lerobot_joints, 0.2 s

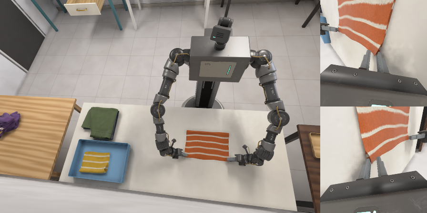R joints 68 22 -104 41 -39 43 117, 627 -172 829, -1 71 -71, -6 70 71, 19. L joints 67 23 -100 45 -40 38 119, 626 165 829, 1 -71 -71, 4 71 -71, 19. Torso joints 820. Base. Camera 879 -155 2270, -41 -16 -90, -13 98 -12
{"right_j1.pos": 68.0, "right_j2.pos": 21.6, "right_j3.pos": -104.0, "right_j4.pos": 41.0, "right_j5.pos": -39.2, "right_j6.pos": 43.5, "right_j7.pos": 117.5, "right_grip.pos": 17, "left_j1.pos": 67.0, "left_j2.pos": 23.3, "left_j3.pos": -100.0, "left_j4.pos": 45.3, "left_j5.pos": -39.7, "left_j6.pos": 38.1, "left_j7.pos": 118.6, "left_grip.pos": 17, "t1.pos": 820.3, "forward.pos": 0.0, "left.pos": 0.0, "turn_left.pos": 0.0}

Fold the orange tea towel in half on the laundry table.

{"right_j1.pos": 68.6, "right_j2.pos": 22.7, "right_j3.pos": -104.5, "right_j4.pos": 41.2, "right_j5.pos": -39.5, "right_j6.pos": 44.5, "right_j7.pos": 116.3, "right_grip.pos": 20, "left_j1.pos": 67.5, "left_j2.pos": 24.7, "left_j3.pos": -99.9, "left_j4.pos": 46.6, "left_j5.pos": -40.5, "left_j6.pos": 37.7, "left_j7.pos": 118.3, "left_grip.pos": 21, "t1.pos": 820.3, "forward.pos": -0.1, "left.pos": 0.0, "turn_left.pos": 0.0}
